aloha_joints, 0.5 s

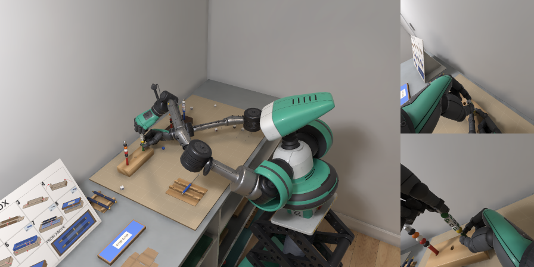R joints 107 -5 -93 53 43 -23 127, 719 260 74, 17 91 -37, 98 -18 1, 0, tips 18 37 125, 19 56 125, 6 45 63, -10 43 56, -22 42 51. L joints 139 33 -108 69 73 -89 111, 718 266 171, 38 -12 -92, -31 -95 0, 1, tips 15 -34 124, 16 -56 125, 6 -43 73, -10 -40 65, -21 -39 59. Torso joints 123. Base. Camera -311 1120 1092, 51 -63 -58, -78 -63 1
[2.434, 0.570, -1.889, 1.210, 1.281, -1.562, 1.934, 0.01, 0.015, -0.034, 0.124, 0.016, -0.056, 0.125, 0.006, -0.043, 0.073, -0.010, -0.040, 0.065, -0.021, -0.039, 0.059, 1.870, -0.089, -1.618, 0.920, 0.757, -0.395, 2.223, 0.00, 0.018, 0.037, 0.125, 0.019, 0.056, 0.125, 0.006, 0.045, 0.063, -0.010, 0.043, 0.056, -0.022, 0.042, 0.051, 0.123, 0.000, 0.000, 0.000]

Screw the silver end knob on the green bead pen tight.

[2.332, 0.815, -1.700, 1.192, 1.630, -1.158, 0.867, 0.00, 0.016, -0.047, 0.121, 0.018, -0.046, 0.122, 0.006, -0.044, 0.068, -0.010, -0.040, 0.059, -0.020, -0.040, 0.055, 1.871, -0.088, -1.617, 0.920, 0.759, -0.395, 2.222, 0.00, 0.020, 0.054, 0.118, 0.019, 0.039, 0.119, 0.006, 0.045, 0.063, -0.010, 0.043, 0.056, -0.021, 0.042, 0.051, 0.123, 0.000, 0.000, 0.000]
